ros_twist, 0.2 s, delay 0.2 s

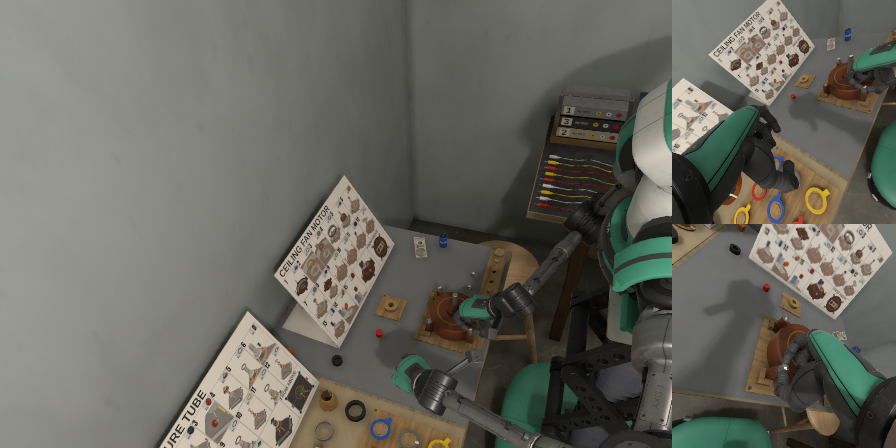R 347 70 59, -1 1 -100, 97 -26 -1, 1, tips 17 35 106, 20 59 108, 7 44 64, -10 41 57, -21 41 52. L 400 320 188, -11 -14 -98, -82 58 1, 31, tips 16 -15 107, 16 -78 108, 6 -44 75, -10 -40 66, -22 -39 59. Base. Camera 238 837 1235, 37 -62 -70, -91 -39 -13

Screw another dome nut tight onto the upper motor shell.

right_twist: {linear: {x: 0.002, y: 0.002, z: -0.002}, angular: {x: 0.02, y: -0.02, z: 2.05}}
right_gripper: {position: 0.005}
right_thumb: {thumb_x: 0.001, thumb_y: -0.007, thumb_z: 0.001}
right_index: {index_x: -0.002, index_y: 0.006, index_z: 0.001}
right_middle: {middle_x: 0.000, middle_y: 0.000, middle_z: 0.000}
right_ring: {ring_x: 0.000, ring_y: 0.000, ring_z: 0.000}
right_little: {little_x: 0.000, little_y: 0.000, little_z: 0.000}
left_twist: {linear: {x: 0.000, y: 0.000, z: 0.000}, angular: {x: 0.00, y: 0.00, z: 0.00}}
left_gripper: {position: 0.031}
left_thumb: {thumb_x: 0.000, thumb_y: 0.000, thumb_z: 0.000}
left_index: {index_x: 0.000, index_y: 0.000, index_z: 0.000}
left_middle: {middle_x: 0.000, middle_y: 0.000, middle_z: 0.000}
left_ring: {ring_x: 0.000, ring_y: 0.000, ring_z: 0.000}
left_little: {little_x: 0.000, little_y: 0.000, little_z: 0.000}
cmd_vel: {linear: {x: 0.000, y: 0.000}, angular: {z: 0.00}}
